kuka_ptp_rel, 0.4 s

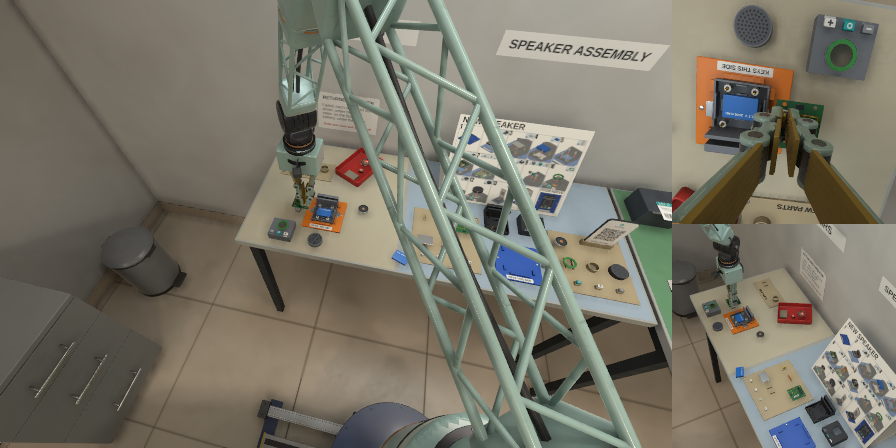R joints -36 57 96 0 26 35, 699 485 85, 1 1 -100, -1 100 1, 6. Torso joints 282. Base. Camera 51 226 901, 57 13 -81, 23 -97 0

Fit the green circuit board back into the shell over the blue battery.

PTP_REL {A1 4.10, A2 -1.11, A3 5.61, A4 0.27, A5 -4.53, A6 -4.09}
GRIP(0.4)
